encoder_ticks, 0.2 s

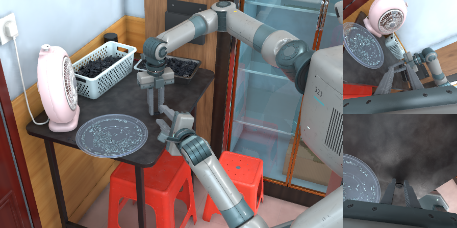R joints 49 89 -54 113 87 -83 114, 435 -564 31, 2 1 -100, -100 0 -2, 27. L joints 42 -6 -55 99 61 -45 52, 485 -362 153, 2 -99 -14, -31 -14 94, 40. Torso joints 564. Camera 905 760 993, -31 -76 -57, -93 37 0
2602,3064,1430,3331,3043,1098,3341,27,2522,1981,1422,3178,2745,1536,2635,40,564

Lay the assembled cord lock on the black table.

2585,3058,1417,3324,3024,1109,3341,0,2524,1985,1425,3185,2749,1533,2638,40,564
